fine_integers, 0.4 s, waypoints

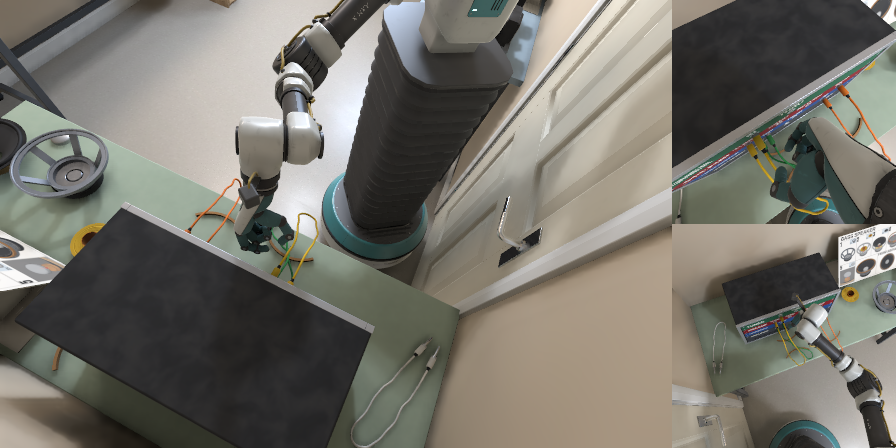R 503 -541 1025, 42 50 -75, 2 -84 -55, 13, tips 17 27 106, 17 67 108, 6 43 74, -10 40 66, -22 39 60. Base. Camera 763 -548 1632, -43 20 -88, 19 97 12
50326,-54078,102497,-25055,1450,-5602,1328,1723,2684,10636,1722,6695,10782,593,4329,7412,-975,4001,6613,-2170,3945,5974,0,0,0

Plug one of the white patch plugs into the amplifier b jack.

52860,-48568,104022,-25450,-2884,-5097,1278,1722,2696,10667,1730,6704,10727,588,4332,7385,-978,4002,6618,-2144,3918,5897,38,-21,-1
